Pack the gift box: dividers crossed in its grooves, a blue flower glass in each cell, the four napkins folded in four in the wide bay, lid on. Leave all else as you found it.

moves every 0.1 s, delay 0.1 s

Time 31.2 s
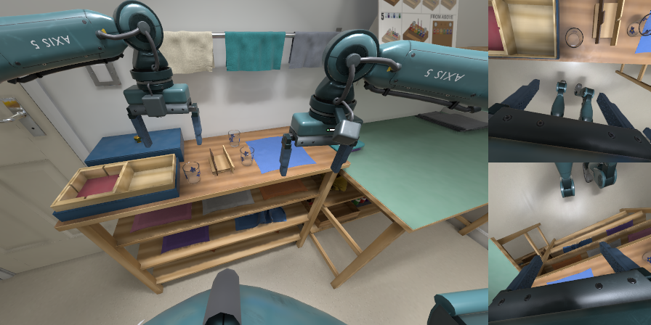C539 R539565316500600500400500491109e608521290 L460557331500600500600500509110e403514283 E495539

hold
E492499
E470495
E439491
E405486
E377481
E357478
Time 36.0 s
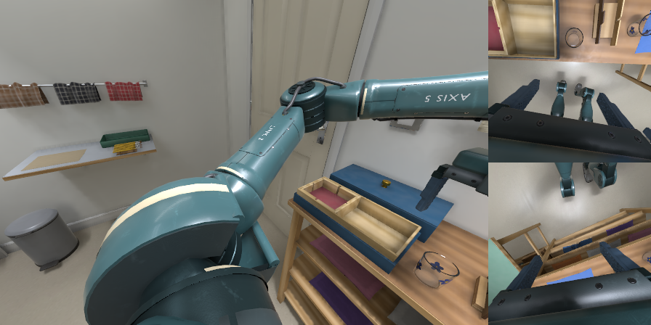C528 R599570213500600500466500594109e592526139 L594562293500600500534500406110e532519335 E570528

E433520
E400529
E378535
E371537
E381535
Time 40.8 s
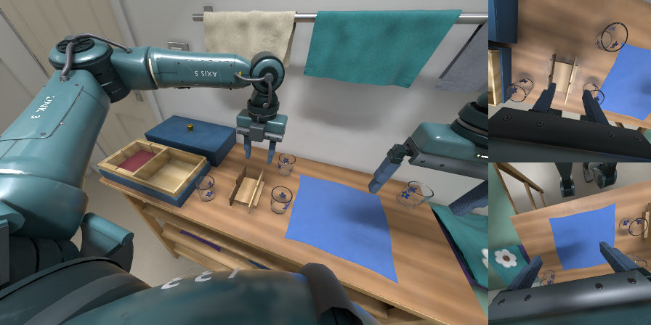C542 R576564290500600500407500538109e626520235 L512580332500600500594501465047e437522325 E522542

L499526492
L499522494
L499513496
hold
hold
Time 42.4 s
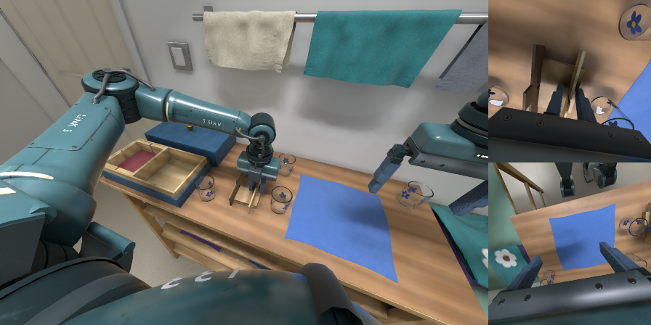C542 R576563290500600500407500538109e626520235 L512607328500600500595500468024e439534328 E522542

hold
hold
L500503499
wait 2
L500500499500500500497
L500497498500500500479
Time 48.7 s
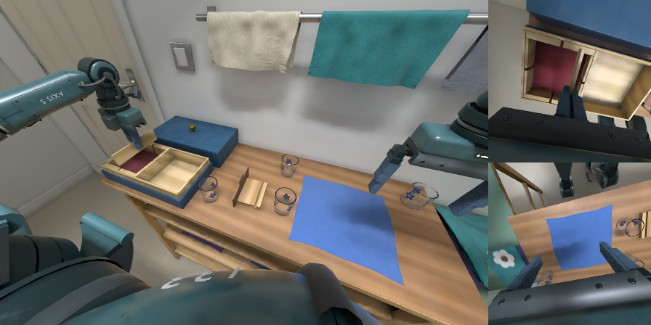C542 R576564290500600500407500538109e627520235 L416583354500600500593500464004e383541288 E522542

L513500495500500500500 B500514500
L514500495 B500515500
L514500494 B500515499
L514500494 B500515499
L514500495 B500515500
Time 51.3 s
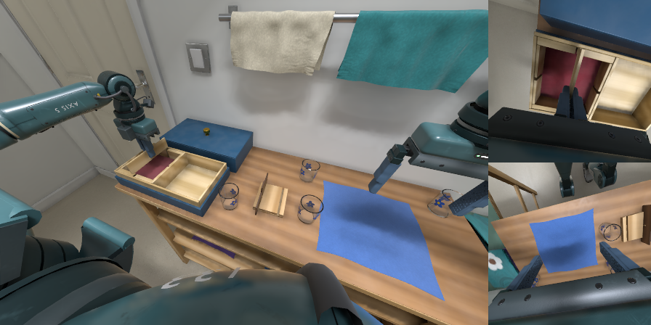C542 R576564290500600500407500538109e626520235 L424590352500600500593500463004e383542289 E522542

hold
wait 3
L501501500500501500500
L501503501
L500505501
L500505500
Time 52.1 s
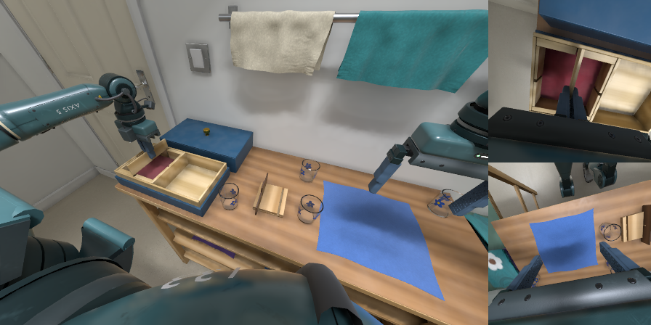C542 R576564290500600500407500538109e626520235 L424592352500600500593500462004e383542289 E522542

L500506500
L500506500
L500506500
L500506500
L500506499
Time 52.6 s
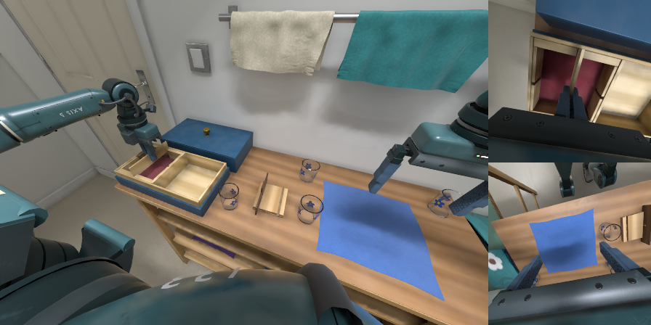C542 R576564290500600500407500538109e626520235 L424595352500600500593500462004e383542289 E522542

L500506499
L500506500
L500506500
L500506500
L500505500
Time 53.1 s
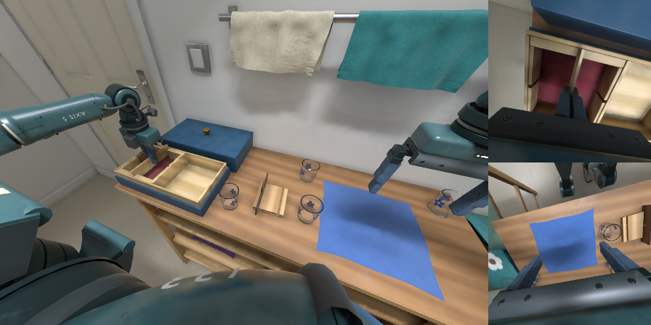C542 R576564290500600500407500538109e626520235 L424598352500600500593500462004e383542289 E522542

L500505500
L500506500
L500506500
L500506500
L500505500
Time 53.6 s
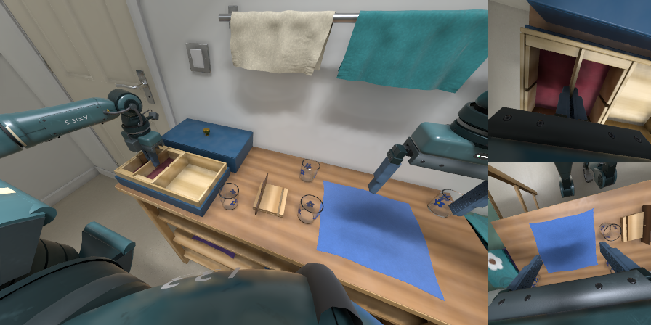C542 R576564290500600500407500538109e626520235 L424601352500600500593500462004e383543289 E522542

L500506500
L500506500
L500500500
hold
hold
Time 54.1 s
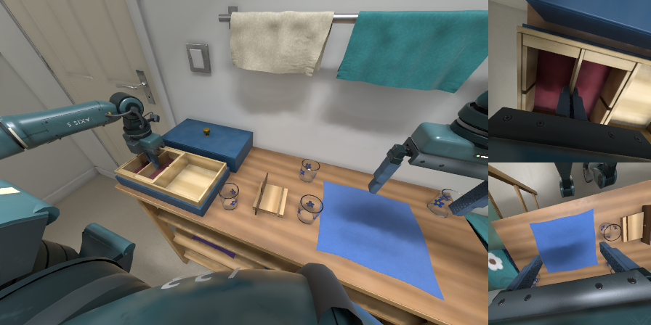C542 R576564290500600501407500538109e626520235 L424603352500600500593500462004e383543290 E522542

hold
hold
hold
L500500500500500500520
hold
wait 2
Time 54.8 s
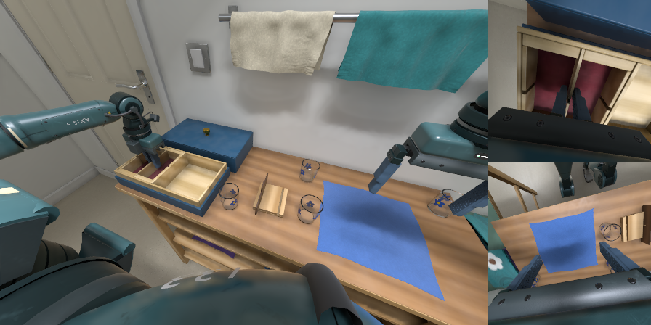C542 R576564290500600500407500538109e626520235 L424602352500600500593500462017e383543289 E522542

hold
hold
L500490500
L500481500
L501476500
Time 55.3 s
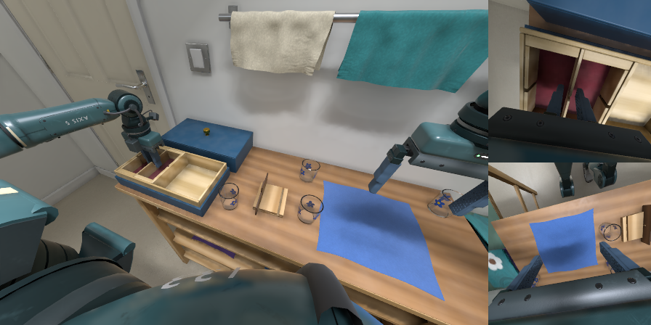C542 R576564290500600500407500538109e626520235 L424600352500600500593500462024e383543289 E522542

L503475499
L508474497
L512475495
L516476494
L521479493
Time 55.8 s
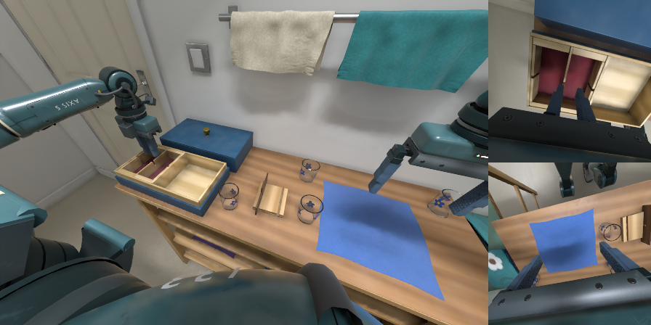C542 R576564290500600500407500538109e626520235 L428586351500600500593500462024e383541290 E522542

L526486492
L532493491
L535498491500499500500
L537500491
L538501490500499499500e513492516
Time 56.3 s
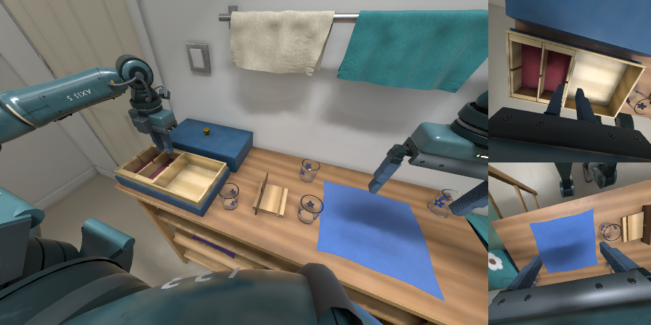C542 R576564290500600500407500538109e626520235 L444581346499600500593501463024e387539296 E522542

L538501490
L538500490500499500500
L539500490
L539500491500499499500
L539500490500499499500
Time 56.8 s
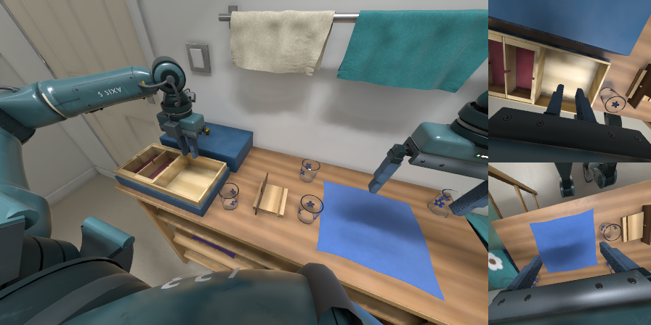C542 R576563290500600500407500538109e626520235 L464581341499600500593501465024e396535306 E522542

L539500490
L538500490500499500500
L537500491e529491518
L537500491
L536500491500499499500
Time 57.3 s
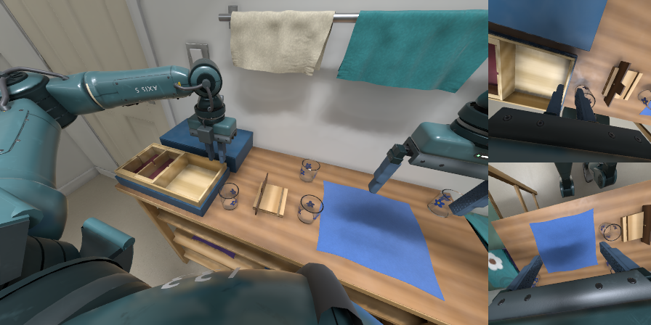C542 R576564290500600500407500538109e626520235 L485581335500600500594501466024e410532317 E522542

L535501491
L534501492
L532503491500499500500
L528507491
L525511490500500500503e525500507
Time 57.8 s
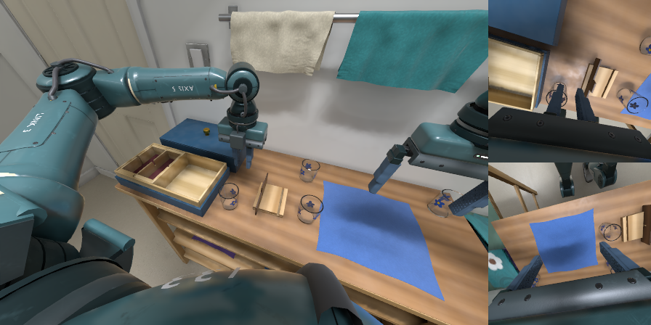C542 R576564290500600500407500538109e626520235 L503582330500600500595500468024e426530324 E522542

L523513490e522501506
L522513491e520502505
L520513492
L517511493
L510506496
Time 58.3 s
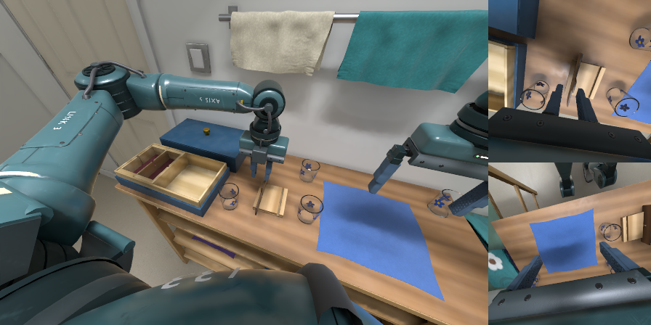C542 R576564290500600500407500538109e626520235 L514589326500600500595500468027e438531328 E522542

L504502498
hold
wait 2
L499505500500500500497
L499511500
L499515501500500500497
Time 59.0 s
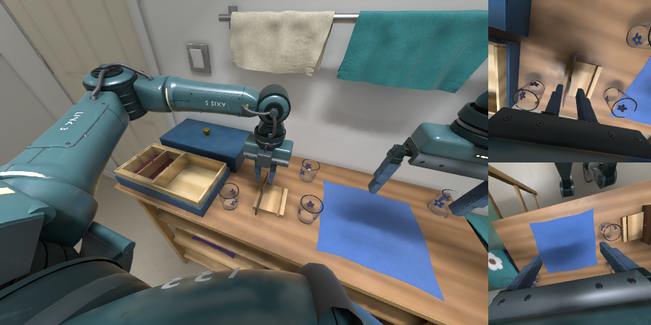C542 R576564290500600500407500538109e626520235 L516591325500600500595500468024e441532328 E522542

L500514501500500500494
L500514500
L500513500
L500509500
hold
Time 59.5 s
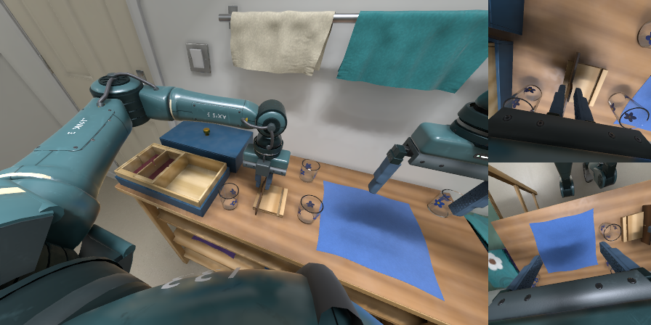C542 R576564290500600500407500538109e626520235 L516599325500600500595500468018e441536329 E522542

hold
hold
L500499500500500499482
hold
L500500500500500500500
hold
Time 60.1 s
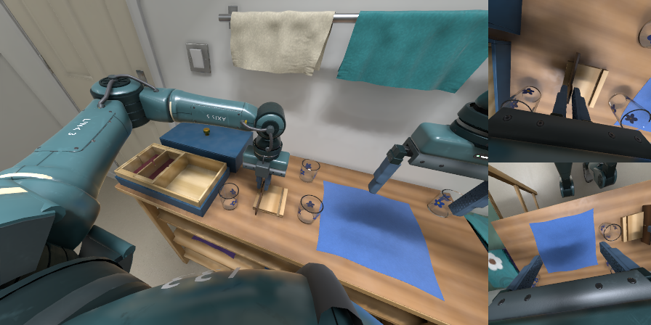C542 R576564290500600500407500538109e626520235 L516599325501600500595499468006e441536329 E522542

hold
hold
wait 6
L500491500
L500482500
L499476500
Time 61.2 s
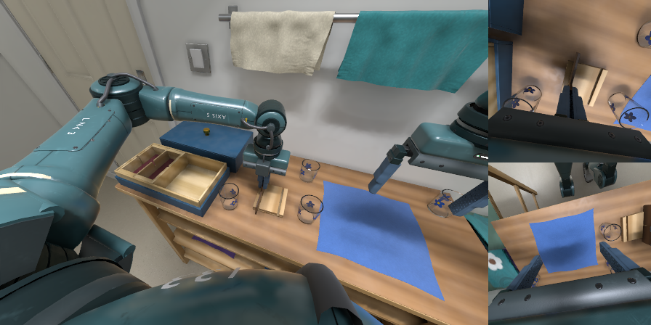C542 R576564290500600500407500538109e626520235 L516597325500600500595500468003e441536328 E522542

L498475501500499500500
L497474501500498500500
L496472501500497500500
L495472502500496501500e496483496
L492474502499495501500
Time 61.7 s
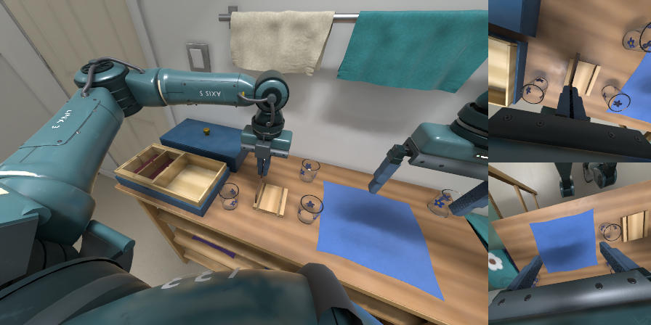C542 R576564290500600500407500538109e626520235 L515583325501600500596500471003e439530327 E522542

L486481504499492500500
L480489506500489500500
L474495507500486500500
L471499508500485500500
L469500509500485500500
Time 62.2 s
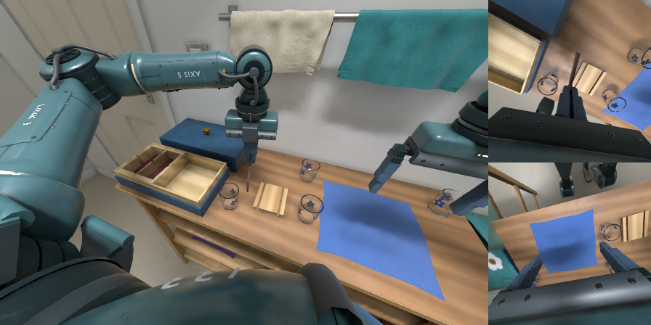C542 R576563290500600500407500538109e626520235 L505575328500600500599500490003e431525325 E522542

L469500509500484501500
L468500508500484501500
L468500509500484500500
L467500509500483500500e472502486
L467500509500483500500
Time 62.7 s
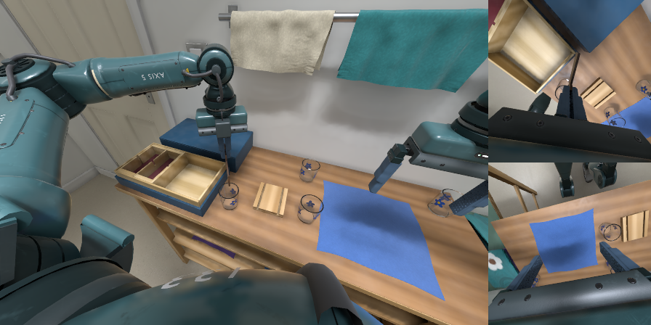C542 R576563290500600500407500538109e626520235 L488575333500600500598500520003e415528319 E522542

L467500509500484500500
L467500510500484501500
L467500510500483501500
L468500509500483500500
L467500509500483500500
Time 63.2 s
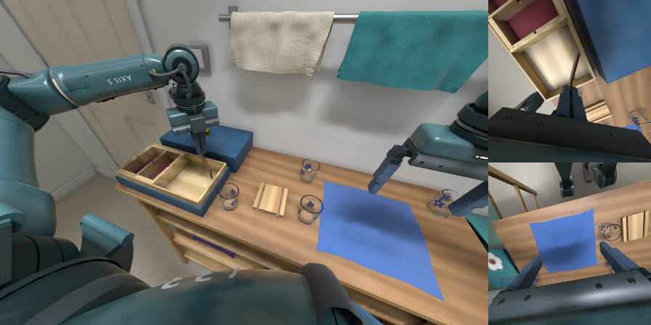C542 R576564290500600500407500538109e626520235 L470576338500600500587500549003e402531311 E522542

L468500509500484500500
L468500509500484501500
L468500509500484501500
L469500509500484500500
L470500508500484500500
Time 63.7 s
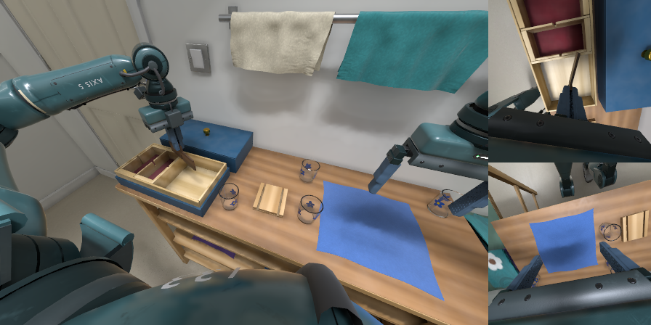C542 R576564290500600500407500538109e626520235 L453575343500600500568500573003e392535302 E522542

L471500508500485500500
L472500508500486500500
L472501508500487501500
L472502508500488501500
L474504509500492500500
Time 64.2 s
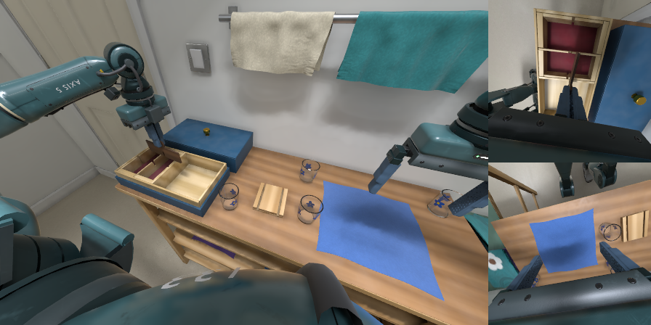C542 R576564290500600500407500538109e626520235 L437576347500600500547500588003e387538295 E522542

L475507510500495500500
L478509509500496500500
L481510507500496500500
L486513505
L492514503
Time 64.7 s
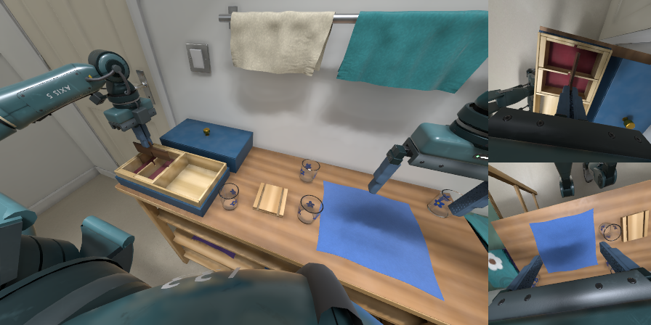C542 R576564290500600500407500538109e626520235 L425580352501600499538500592003e384540291 E522542

L497510502
hold
L500500500
hold
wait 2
L498502499
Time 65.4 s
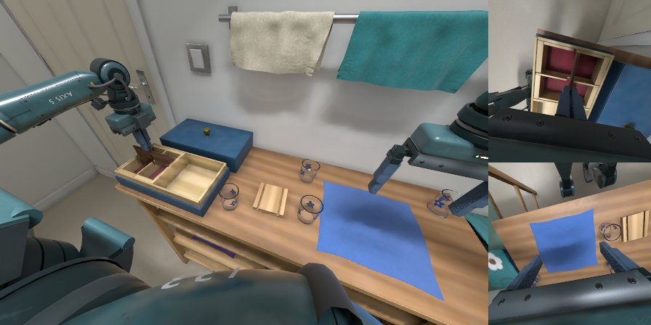C542 R576564290500600500407500538109e626520235 L424583352500600500538500592003e383541290 E522542

L496504498
L497504498
hold
L500500500
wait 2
L500501500
L500503500
